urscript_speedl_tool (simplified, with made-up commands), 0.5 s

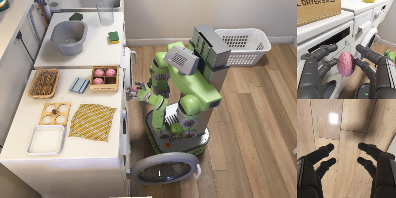R 56 1706 1442, -1 100 3, -98 0 -20, 50, tips 18 -33 146, 18 33 147, -18 33 147, -18 -33 146. L -87 1116 939, -60 35 72, 77 0 64, 38, tips 18 27 147, 18 -27 146, -18 -27 146, -18 27 147. Base. Camera 1914, 0 79 61, 100 0 0

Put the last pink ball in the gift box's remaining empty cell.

right: speedl(in_tool([0.000, 0.000, 0.000, 0.00, 0.00, 0.00]), a=5)
right: rq_move(153)
right: set_thumb([0.000, 0.000, 0.000])
right: set_index([0.000, 0.000, 0.000])
right: set_middle([0.000, 0.000, 0.000])
right: set_ring([0.000, 0.000, 0.000])
left: speedl(in_tool([0.229, 0.005, -0.070, -0.16, -0.01, 0.06]), a=5)
left: rq_move(177)
left: set_thumb([0.000, 0.000, 0.000])
left: set_index([0.000, 0.000, 0.000])
left: set_middle([0.000, 0.000, 0.000])
left: set_ring([0.000, 0.000, 0.000])
set_base([0.000, 0.000, 0.000])
